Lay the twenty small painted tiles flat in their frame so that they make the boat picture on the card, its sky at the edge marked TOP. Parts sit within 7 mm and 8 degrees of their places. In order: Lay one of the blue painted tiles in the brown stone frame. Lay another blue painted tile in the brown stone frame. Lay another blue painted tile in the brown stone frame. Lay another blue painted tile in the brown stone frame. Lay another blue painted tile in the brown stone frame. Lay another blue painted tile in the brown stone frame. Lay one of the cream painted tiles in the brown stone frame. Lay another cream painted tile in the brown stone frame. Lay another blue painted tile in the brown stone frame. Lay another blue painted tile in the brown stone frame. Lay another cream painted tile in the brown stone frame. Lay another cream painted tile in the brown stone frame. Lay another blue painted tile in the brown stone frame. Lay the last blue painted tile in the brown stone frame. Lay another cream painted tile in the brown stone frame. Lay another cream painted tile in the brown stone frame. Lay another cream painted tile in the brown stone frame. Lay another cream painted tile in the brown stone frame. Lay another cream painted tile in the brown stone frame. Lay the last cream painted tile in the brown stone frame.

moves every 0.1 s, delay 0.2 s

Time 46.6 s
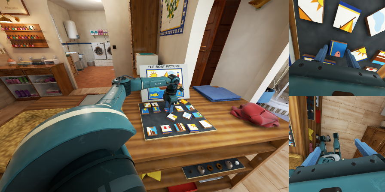C530 R596513227500600499554499416110e576483159 L540605385499600500517500401050e471547356 E557530

hold
L500500500500500500494
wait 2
L500494500
L499486500500499500500
L493475501500495499500
L483467502500489500500
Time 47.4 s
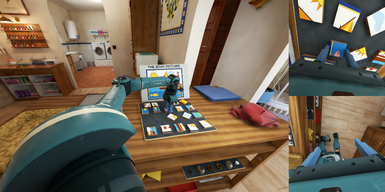C530 R596513227500600499554499416110e576483159 L540603385499600500517500402049e471546356 E557530

L468464504500480500500
L455466505500472500500
L447472506500466500500
L446479506500465501500
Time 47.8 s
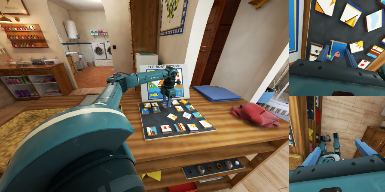C530 R596513227500600499554499416110e576483159 L530590386500600501538501408049e460542355 E557530

L445485507500464501500
L445490506500465500500
L444494506500464500500
L444497506500465500500
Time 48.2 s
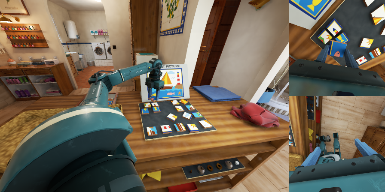C530 R596513227500600499554499416110e576483159 L508582389500600501579501438049e442542350 E557530

L445499507500465500500
L446499507500465500500
Re500500500 L445499506500464501500e473505481
L444500506500464501500
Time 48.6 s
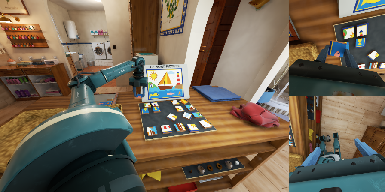C530 R596513227500600499554499416110e576483159 L484581392501600501599500485049e427542342 E557530

L445500506500465500500
L445500506500465500500
L446500506500465500500
L445500506500464500500
